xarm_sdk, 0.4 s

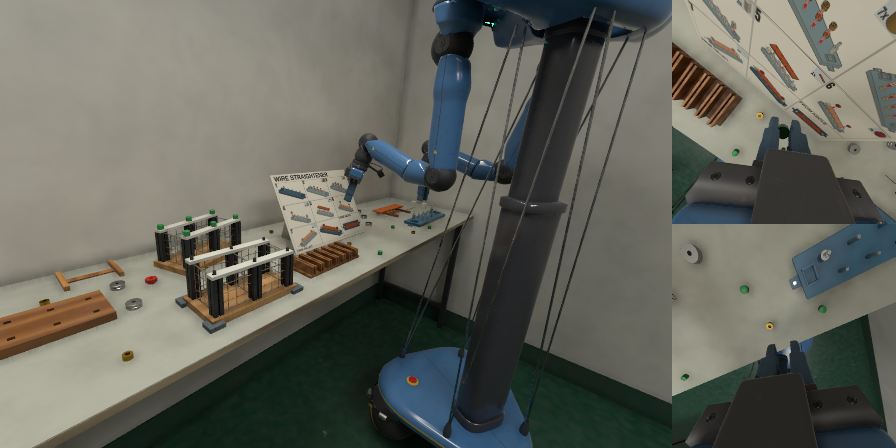R 418 -12 165, 1 0 -100, 25 -97 0, 19. L 369 377 182, 14 23 -96, 87 -49 1, 17. Base. Camera -738 840 439, 89 -34 -30, -33 -94 7
right.set_servo_cartesian([417.8, -11.8, 165.2, 180.0, -0.4, 14.6])
right.set_gripper_position(173)
left.set_servo_cartesian([369.5, 377.0, 182.1, 179.6, -15.6, 60.6])
left.set_gripper_position(152)
base.move(0.0, 0.0, 0.0)

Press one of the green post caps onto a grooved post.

right.set_servo_cartesian([418.2, -11.8, 165.0, 180.0, -0.4, 14.6])
left.set_servo_cartesian([316.6, 456.2, 182.1, 179.9, -15.8, 60.6])
left.set_gripper_position(2)
base.move(-0.1, -0.1, 0.0)
